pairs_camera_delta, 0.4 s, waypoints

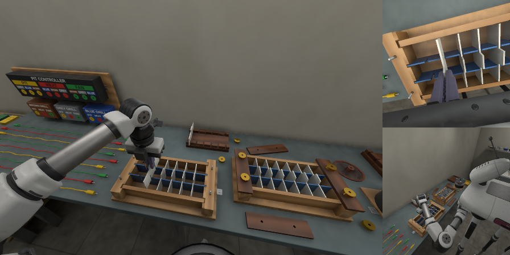R -147 135 526, 0 78 63, 99 11 -13, 2. Base. Camera 1409, 0 -78 -63

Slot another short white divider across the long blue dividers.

position x=+0 y=+18 z=+15 rotation rx=+0.2 ry=-0.2 rz=+0.2 grip=-2 | base forward=+0 left=-1 turn_left=+0.0
